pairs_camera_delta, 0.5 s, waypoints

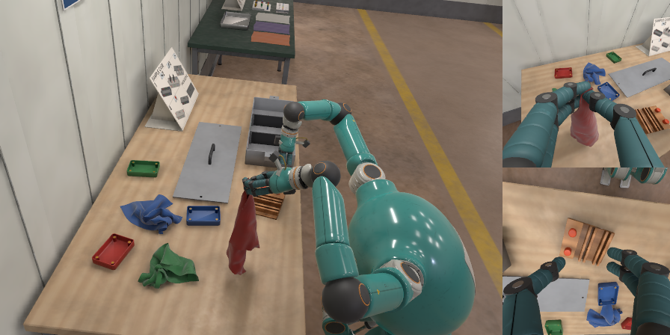R 113 2 1576, -15 83 53, 9 55 -83, 59, tips 0 -39 146, 12 37 146, -12 37 146. L -6 43 1152, -80 10 60, 49 -48 73, 0, tips 0 2 146, 12 -2 145, -12 -7 148. Base. Camera 1087, 8 -81 -58

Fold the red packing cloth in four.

R: position x=-20 y=+10 z=-22 rotation rx=-4.9 ry=-19.2 rz=-4.0 grip=+2 thumb thumb_x=+0 thumb_y=-1 thumb_z=+0 index index_x=+0 index_y=+1 index_z=+0 middle middle_x=+0 middle_y=+1 middle_z=+0 | L: position x=+0 y=+0 z=+0 rotation rx=+0.0 ry=-0.1 rz=+0.1 thumb thumb_x=+0 thumb_y=-29 thumb_z=-20 index index_x=+0 index_y=+21 index_z=-12 middle middle_x=+0 middle_y=+26 middle_z=-15 | base forward=+0 left=+0 turn_left=+0.0
